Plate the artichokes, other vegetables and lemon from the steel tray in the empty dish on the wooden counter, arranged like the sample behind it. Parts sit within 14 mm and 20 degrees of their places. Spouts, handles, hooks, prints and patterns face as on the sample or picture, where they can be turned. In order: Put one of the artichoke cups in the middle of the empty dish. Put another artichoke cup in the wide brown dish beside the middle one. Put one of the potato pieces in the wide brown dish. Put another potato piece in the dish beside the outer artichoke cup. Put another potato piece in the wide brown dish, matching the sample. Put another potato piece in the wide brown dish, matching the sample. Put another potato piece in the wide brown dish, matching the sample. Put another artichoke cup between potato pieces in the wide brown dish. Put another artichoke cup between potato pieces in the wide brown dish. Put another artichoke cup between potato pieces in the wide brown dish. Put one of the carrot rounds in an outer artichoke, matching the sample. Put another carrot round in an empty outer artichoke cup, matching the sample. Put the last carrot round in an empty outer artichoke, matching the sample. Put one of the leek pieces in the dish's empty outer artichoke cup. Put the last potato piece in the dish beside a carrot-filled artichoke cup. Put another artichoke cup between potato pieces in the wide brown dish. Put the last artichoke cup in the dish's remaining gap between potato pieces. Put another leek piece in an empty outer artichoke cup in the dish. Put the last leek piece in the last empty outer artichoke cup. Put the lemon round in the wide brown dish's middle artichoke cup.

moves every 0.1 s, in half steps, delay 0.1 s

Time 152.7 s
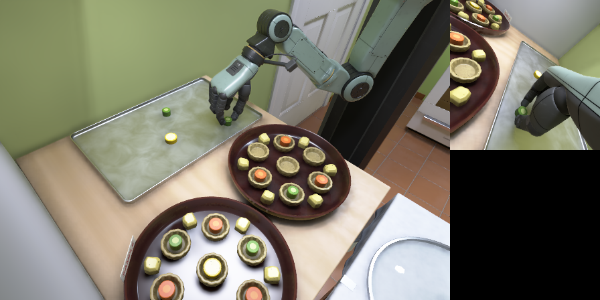C545 R510621405497600498416497445008t520536649i521575650m508552588r487548578e607608442

R500476500i501495499m500500496r500500496
R505458496500498500500m500500496r500500497
R523448487500488500500m500500496r500501497
R541444476500478500500m500500497r500501498
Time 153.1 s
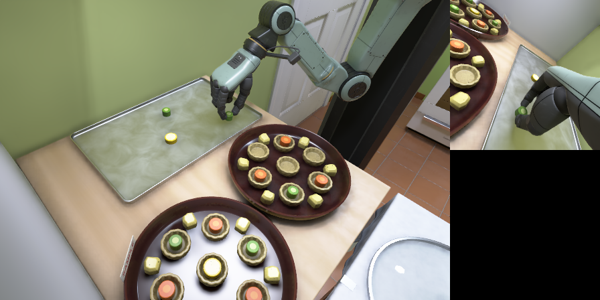C545 R511614405497600498417496444008t519536648i521575650m508552584r487548574e604608442

R562454462500472500500
R579470450501468498500m500501498r500501498
R589484445501468498500
R591494444500468497500
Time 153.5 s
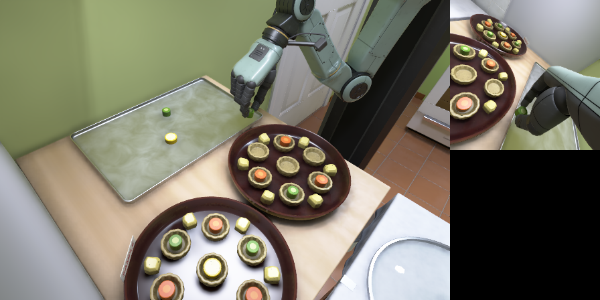C545 R525606396497600498431496427008t519536648i521574650m508553581r487550572e604608440

R592500447500468497500
R590500446498466499500
R590502446498466499500
R587506446500468497500
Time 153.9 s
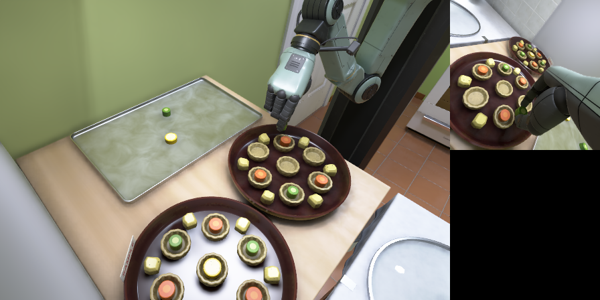C545 R545605384497600498451496413008t519537648i521574650m508553580r487550571e612609441

R579508450500468497500
R567510459498468499500
R548514471497474498500
R529516482498480496500
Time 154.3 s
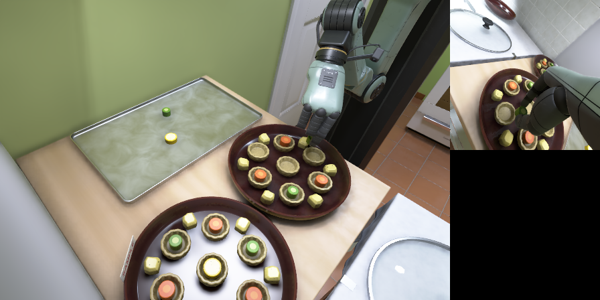C545 R561607374498600497473497404008t519537648i521574650m508553580r487550571e617609442

R515512491
hold
hold
R502502501
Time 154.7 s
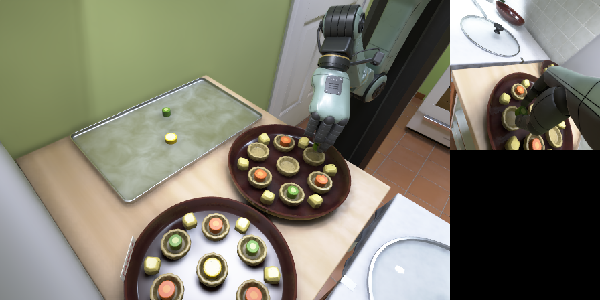C545 R564609372499600497479497402008t519537648i521574650m508553580r487550571e618609443

R502516501500498500500
R502528501
R502528501
R502522501t501504499i500496499
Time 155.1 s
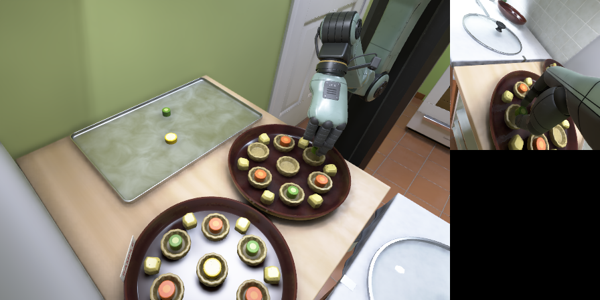C545 R565613373500600497480497402008t519537648i521574650m508553580r487550571e620609445

R500514500t500501500i500499500
R498506499t500499500i500501500
R500502500
Rt500499500i500501500
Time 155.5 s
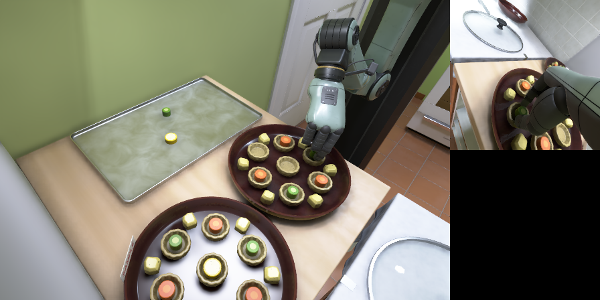C545 R565616373500600497480497402010t519535649i521576650m508553580r487550571e622609446

Rt500499500i500501500
R500500500t500497500i500503500
Rt500496500i499504500
Rt500497500i499504500m500500502r500499502
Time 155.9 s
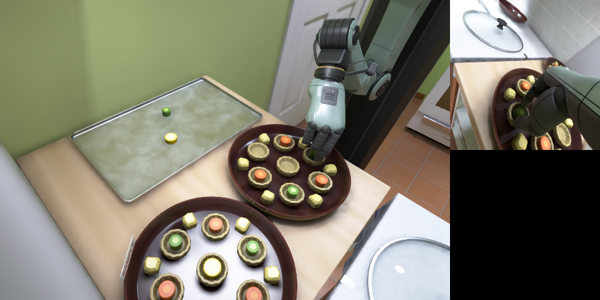C545 R565616373499600497480497402013t519533649i521578650m508553580r487550571e623609446

Rt500499500m500501504r500499505
R500496500m500501505r500499506
R499480502r500499506
R492464504500502500500m500500503
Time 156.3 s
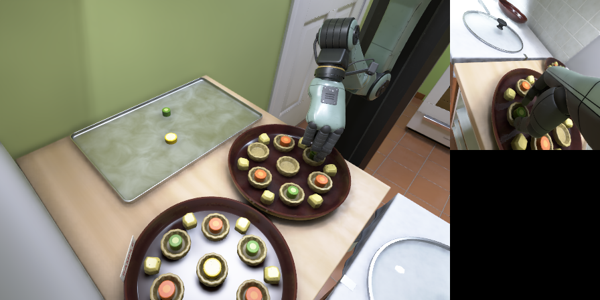C545 R565615373500600497480497402017t519531649i520581651m508554584r487549576e622609446

R465462513500510500500m499500503
R435470525500516500500t501499500i500501500r500500501
R413480534500520500500t500496500i499504499m500500502
R402488538500524500500
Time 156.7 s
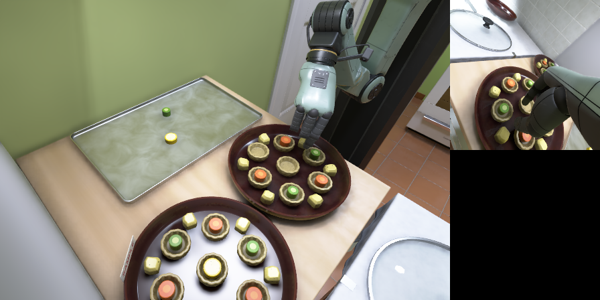C545 R555607377499600496471496404017t519531649i520582650m508554588r487548579e615609442

R398494540502524501500t500497500m500499501
R398498540502524501500i500501500m500499501
R398500540502524501500
R398500540502524501500
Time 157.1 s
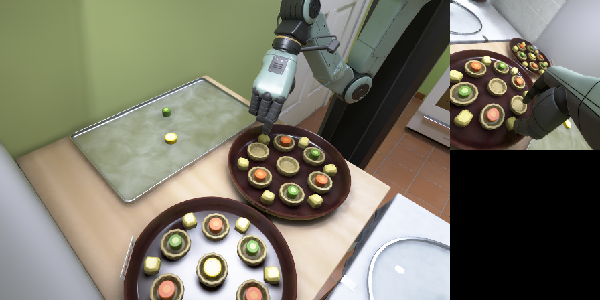C545 R529606387499600497452497412022t519528649i520585650m508553589r487548579e601607438

R398500540500524503500
R398502540500526503500
R398502540502526501500
R399500538502524501500
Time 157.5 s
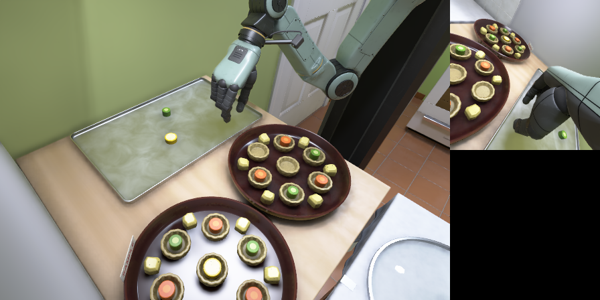C545 R510606395499600497439497421022t519528649i520585650m508553589r487548579e592605438

R397500539500524503500
R398500540500524503500
R398502540500524503500
R401504537500524503500
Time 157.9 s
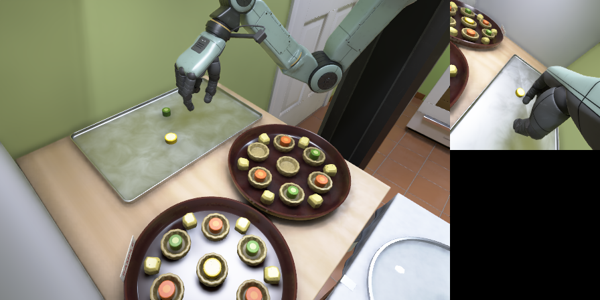C545 R487606404498600497425497433022t519528649i520585650m508553589r487548579e578600439

R410508534502526501500
R424510530502524501500
R446514521500520503500
R466518511502516504500
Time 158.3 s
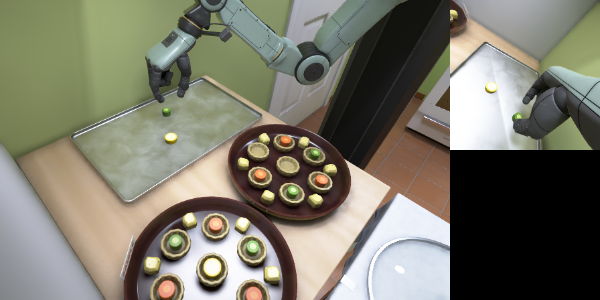C545 R467609412498600498414497449022t519528649i520585650m508553589r487548579e567594440

R485512503
R496506499500502503500
hold
hold
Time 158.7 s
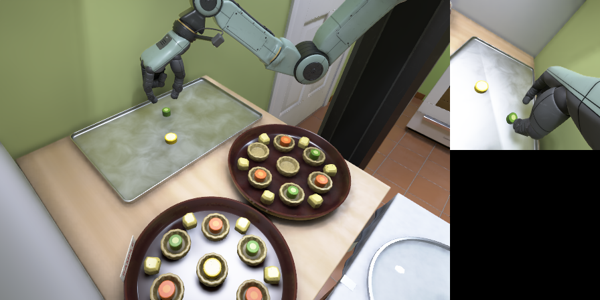C545 R465610412497600498412497452022t519528649i520585650m508553589r487548579e567594440

R503522500
R503542500500502500500
R501544498
R500536500t500502500
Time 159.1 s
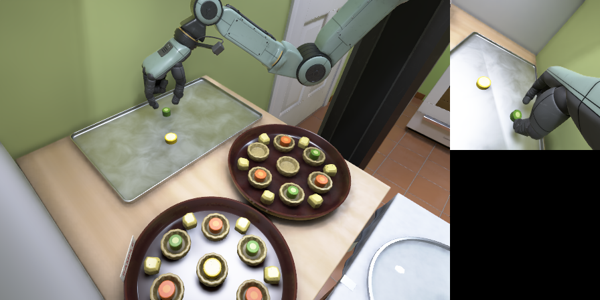C545 R465616412497600498412496453022t519528649i520585650m508553589r487548579e569595440

R500524500t500505500i500496500
R500512500t500505500
Rt500505500i500496500
Rt500504500i500496500
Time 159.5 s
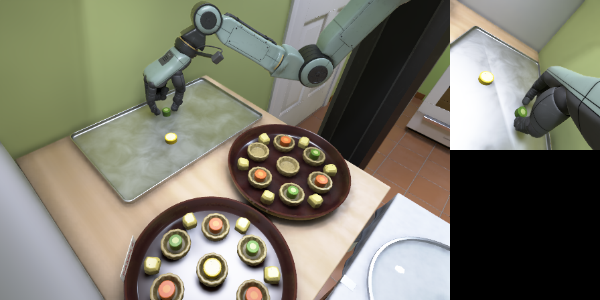C545 R465621412497600498412496453015t519533649i520581650m508552589r487548579e571596440

R500500500t500504500i500496500
Rt500504500i501496500
Rt500504500i501496500
Rt500504500i501496500
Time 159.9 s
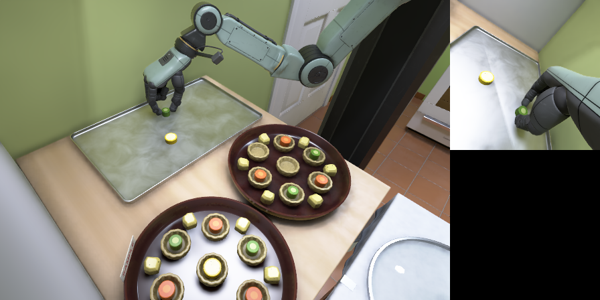C545 R465621412497600498412496453009t520537649i521578650m508552589r487548579e571596440

Rt500501500i500499500
Rt500504499i500496499m500500497r500501497
R500496500m500500496r500500496
R500480500t500506499i500494499
R504460498m500500496r500500497
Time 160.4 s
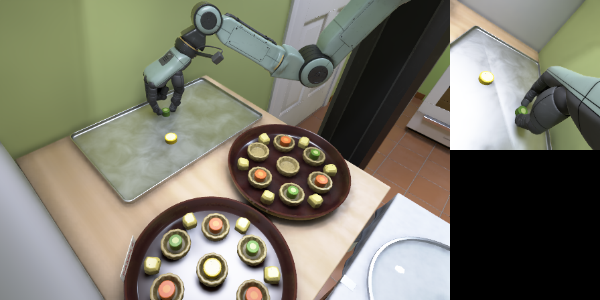C545 R465621412497600498412496453008t520538649i521577650m508553587r487549577e571596440

R519446489500498500500m500500496r500500497
R538442477500494500500m500500496r500501497
R561454464501494498500t501505498m500500497
R580470453501494498500
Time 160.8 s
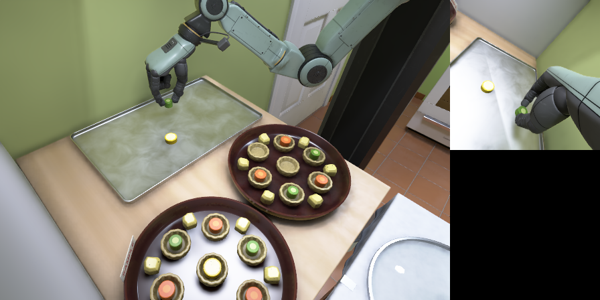C545 R469610410496600498413496452007t519538649i521576650m508553582r487549573e570596439

R586484448498494499500r500501499
R587492446498494499500
R590498446500494497500
R590502446500492497500
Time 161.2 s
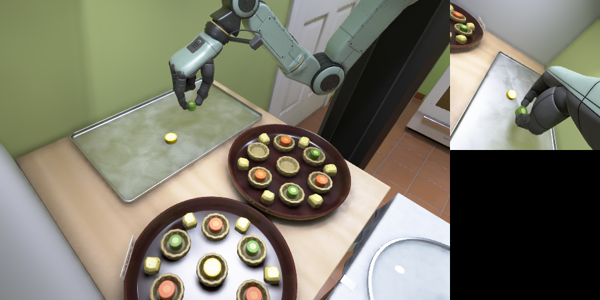C545 R487605399496600498415495448007t519538648i521576650m508553580r487550572e580600436

R590502446500492497500
R590502446500494497500
R590502446501494498500
R588504449501492498500
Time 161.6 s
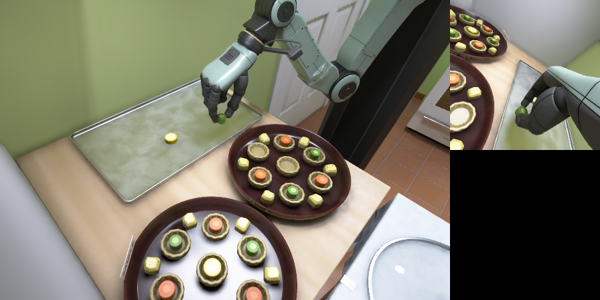C545 R507605387497600498417496444007t519538648i521576650m508553580r487550572e592605434

R578508454498492499500
R566510460498494499500
R548514471498496499500
R529516482500496497500
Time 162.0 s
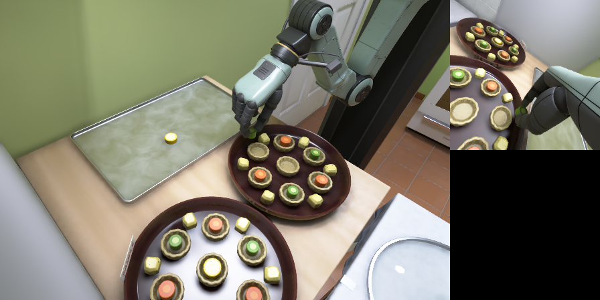C545 R525606377496600498420496440007t519538648i521576650m508553580r487550572e603607434

R513510493
hold
R500500500
hold
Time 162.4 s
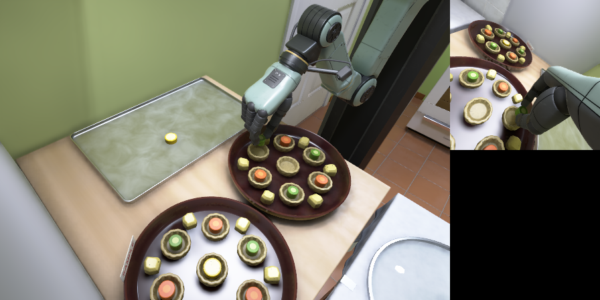C545 R529609374497600498421497439007t519538648i521576650m508553580r487550572e606608435

R500502500
R500516500
R500528500
R500528500
R503524500t501504500i501496499
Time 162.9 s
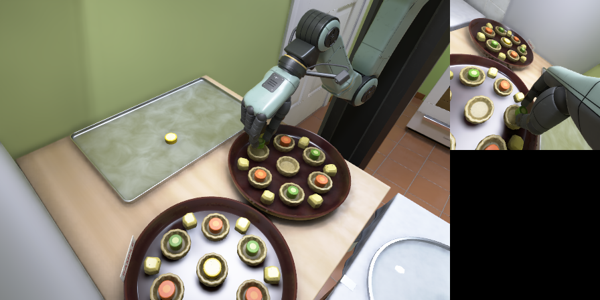C545 R529612374498600498421497439007t519538648i521576650m508553580r487550572e607608436

R503516500t500501500i500499500
R500508500499500502500t500499500i500501500
hold
Ri500501500
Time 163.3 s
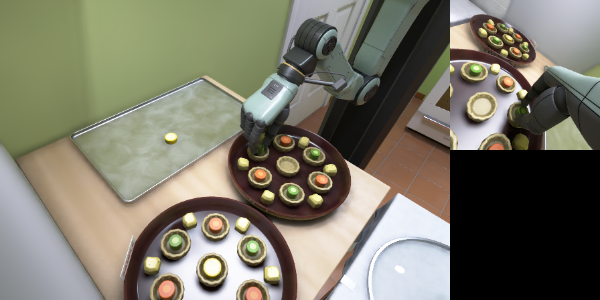C545 R529616374497600498421496439009t519537649i521577651m508553580r487550572e610608438

Rt500499500i500501500
Rt500497500i499503500
Rt500495500i499504500
Rt500496500
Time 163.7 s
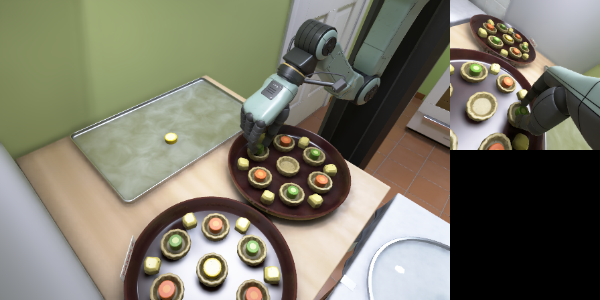C545 R529616374497600497421496439010t519536649i521578651m508553580r487550572e610608438

Rt500498500
R500496500m500500503r500499503
R497480500i500499500m500500506r500499506
R492464501m500500506r500499506
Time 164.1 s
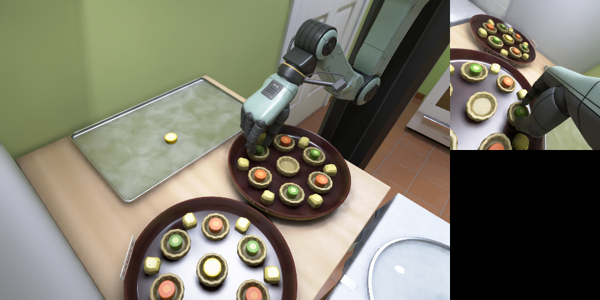C545 R529615374497600497421496439016t519532649i520582651m508553581r487550572e610608438

R464462507m499500506r500499505
R432468513500502500500t500499500i500500499m499500503
R407480516500504500500t500495500i499504499m500500502
R396490520500504500500t500492500i499507499m500500501
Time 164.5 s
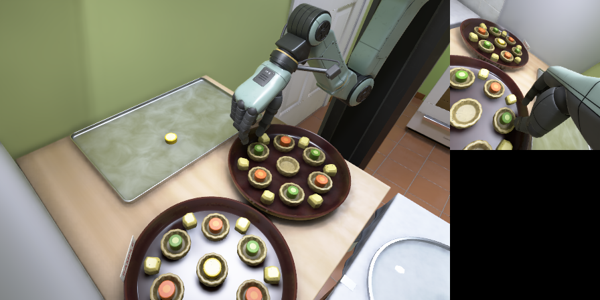C545 R521608376497600497421496439015t519532649i520581650m508552588r487548579e601607433

R393494521500504500500t500492500i499508500m500500501
R393498521502504501500i500505500
R393502521502506501500
R394504519499506502500
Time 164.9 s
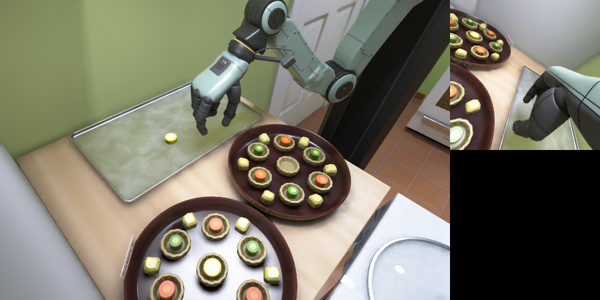C545 R498607380498600498419497441028t519524649i519589650m508552589r487548579e584601430

R405508518499504502500
R421514514500504503500
R444518510500504503500
R468520505
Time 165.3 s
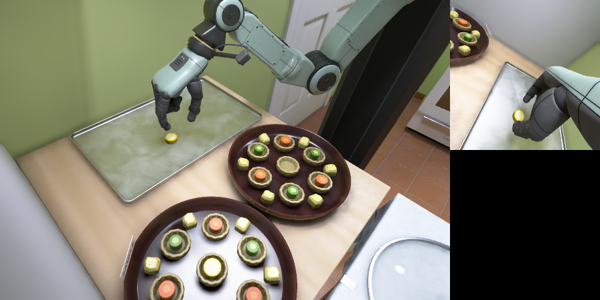C545 R476608384498600498417498444029t519523649i520589650m508552589r487548579e571595429

R486514502
R497506500500502503500
hold
hold
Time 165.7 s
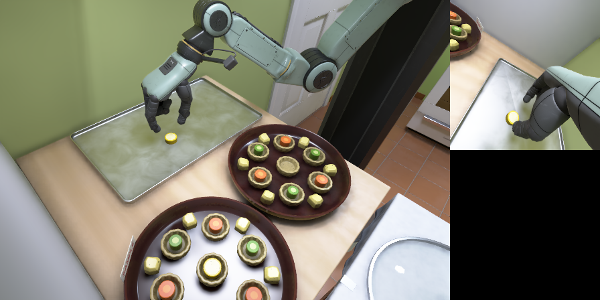C545 R472611385497600498416497445029t519523649i520589650m508552589r487548579e569594429

R500522500
R500542500
R500544500
R500536500t501503500i500499500
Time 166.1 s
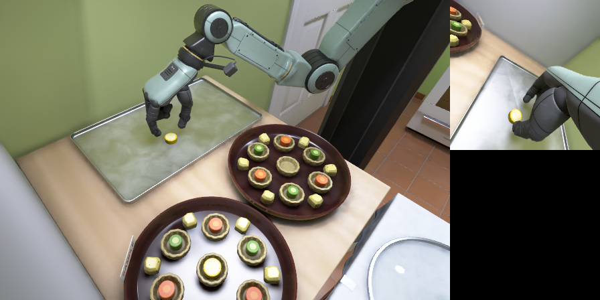C545 R472616385497600498416497445029t519523649i520589650m508552589r487548579e571595430

R502524501t501506500i500496500
R500512500
R500504500t500505500i500496500
Rt500504500i500496500
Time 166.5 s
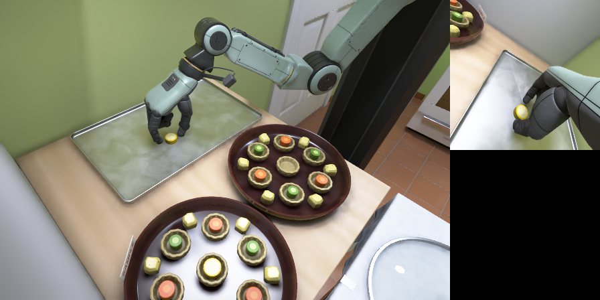C545 R472622385497600498416497445022t520528649i520587650m508552589r487548579e573596430

Ri500496500
Rt500504500i500496500
Ri500496500
Rt499504500i500496500
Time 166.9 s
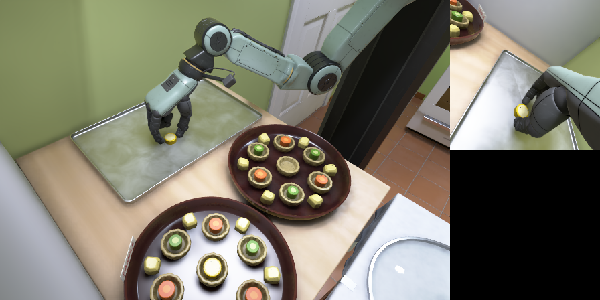C545 R472622385497600498416496445016t520532649i520582650m508552589r487548579e573596430

Rt500499500i499500500
Rt500503499i500497499m500500499r500500499
R500496500t501504499i501496499m500500496r500500497
R500480500t501505499i501495499r500500496
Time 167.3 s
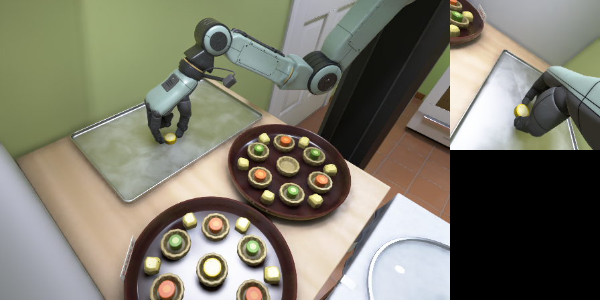C545 R472622385497600498416496445015t520533649i520581650m508552589r487548579e573596430

R504460498t500505499m500500496
R522444494500498500500m500500496r500500497
R543438487500496500500m500500496r500500497
R570450478498494499500m500500497r500501497
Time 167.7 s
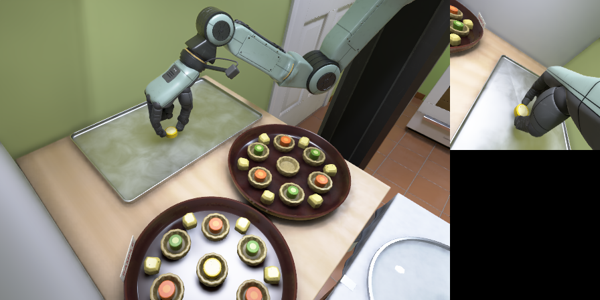C545 R474614385497600498417496445013t520534648i521580650m508553584r487548575e572596430

R590466471498494499500
R600482472501494498500
R605492470501492498500t501504499m500500499r499501499
R606498468500492497500
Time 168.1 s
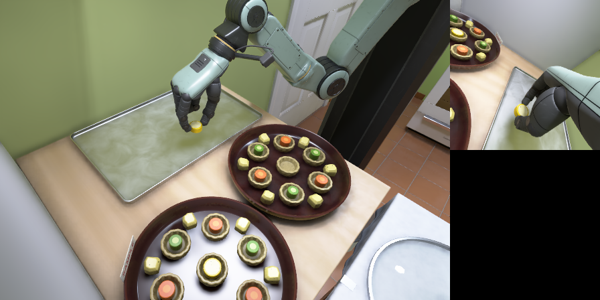C545 R495605378496600498419495441013t519534648i521580650m508553581r487549572e584601429

R603500468500494497500
R603502468501494498500
R606504468501494498500
R606504468500492497500
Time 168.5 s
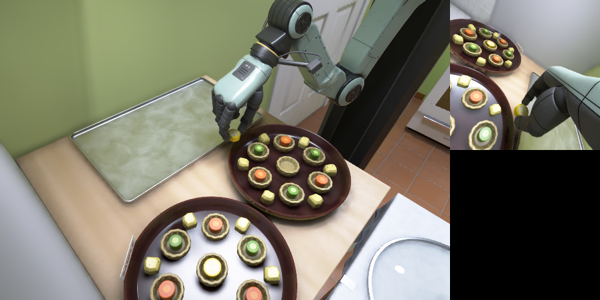C545 R515605373496600498422495438013t520534648i521580650m508553580r486550571e594605430

R605504470500492497500
R594508474500494497500
R578510477500494497500
R556514483500494497500
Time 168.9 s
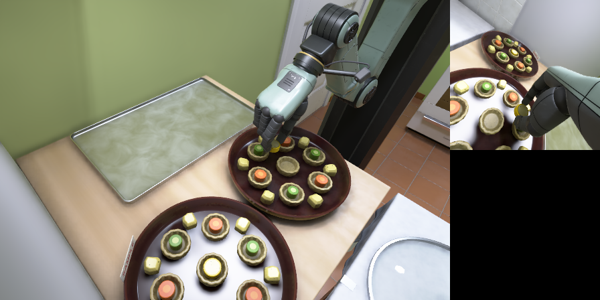C545 R537606366496600497425496434013t520534648i521580650m508553580r486550571e607608433

R534516489
R516512495500498500500
R506504499500498500500
hold
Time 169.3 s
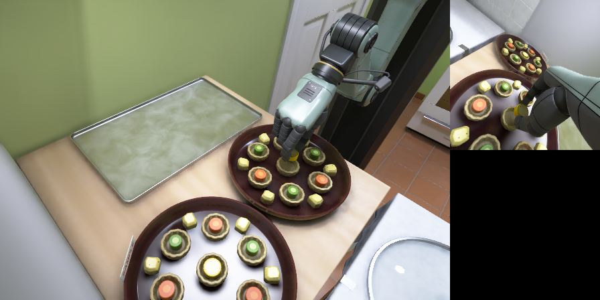C545 R546609363497600497427496432013t520534648i521580650m508553580r486550571e612608436

hold
R500516500
R503530500501500498500
R503530500
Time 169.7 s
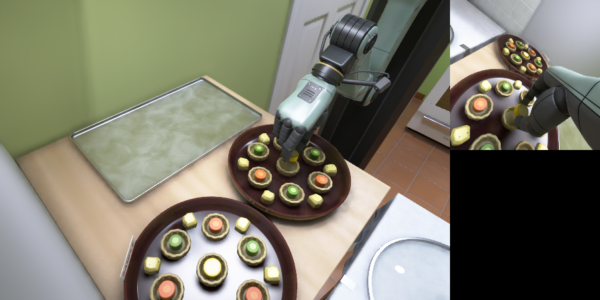C545 R546610363497600497427496432013t520534648i521580650m508553580r486550571e613609437

R500524500t501503500i500497500
R500516500t500501500i500499500
R500506500t500499500i500500499
R500502500i500501500
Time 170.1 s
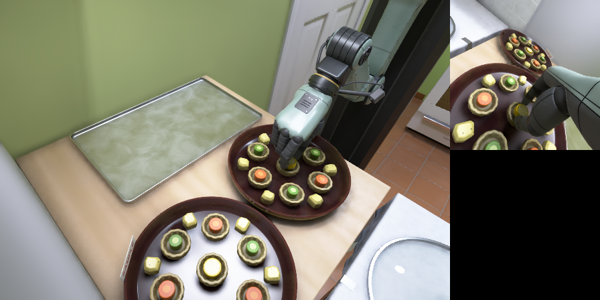C545 R546615363498600498427497432014t520534649i520581650m508553580r486550571e615609439

Rt500499500i500501500
Rt500499500i500501500
Rt500498500i500502500
Rt500498500
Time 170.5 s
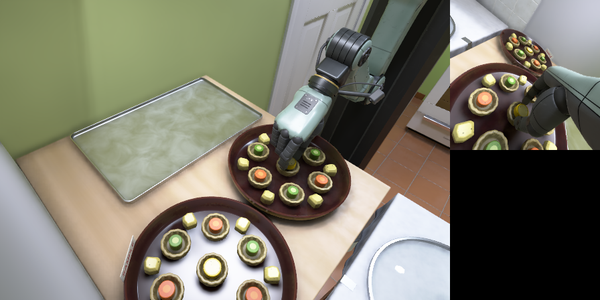C545 R546616363498600498427497432016t520532649i520582650m508553580r486550571e615609439

Rt500497500m500500503r500499503
R500496500t500497500m500500506r500499505
R499480502m500500507r501499506
R496462505i499501500m500500503r501499505
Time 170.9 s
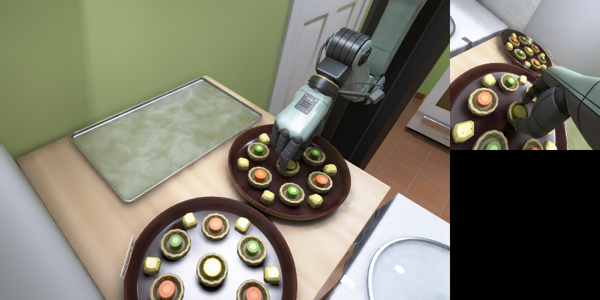C545 R546615363498600498427497432020t520529649i520584650m508552583r486549574e615609439

R482452519m500500503
R465450539500502500500t500498500i499502500m500500503r500500502
R450458558500504500500t500494500i500505500
R440472570500504500500t500491500i500508500
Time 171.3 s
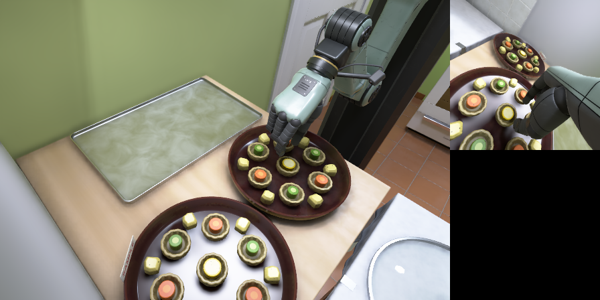C545 R542606368497600497427496432021t520528649i520585650m508552588r487548579e610608435

R437480575500504500500t500490500i500509500
R435484574501504498500
R435488574503504500500
R434490575502506501500
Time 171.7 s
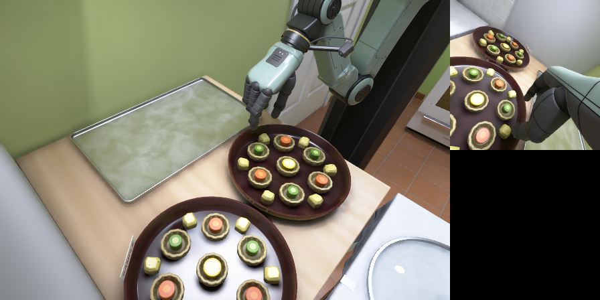C545 R529601384498600497425496434036t520518649i520595650m508552590r487549580e602607436

R436490577
R437490575502504501500
R434492575502504501500
R435492574500504500500
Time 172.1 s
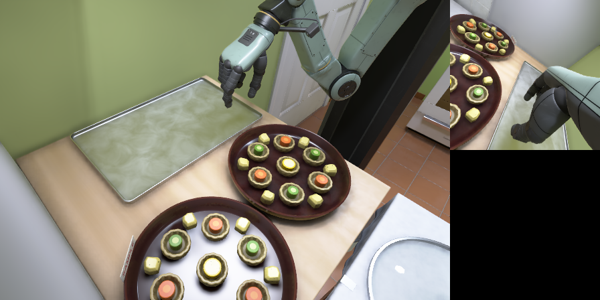C545 R514598401498600497423496437038t519517649i520595650m508552590r487549580e593605439

R443494567500506500500
R452500559
R465506541502504501500
R478508526
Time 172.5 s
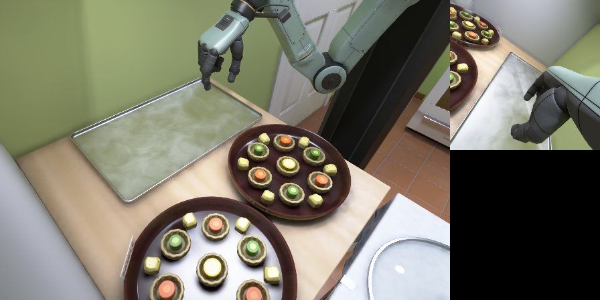C545 R501598416498600497421496439038t519517649i520595650m508552590r487549580e584602443

R489506511
hold
hold
hold
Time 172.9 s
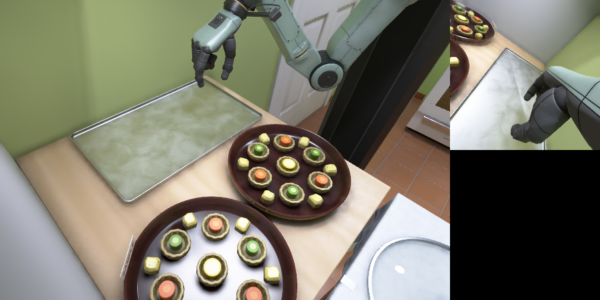C545 R498599420498600497420496440038t519517649i520595650m508552590r487549580e582602444

hold
hold
hold
hold
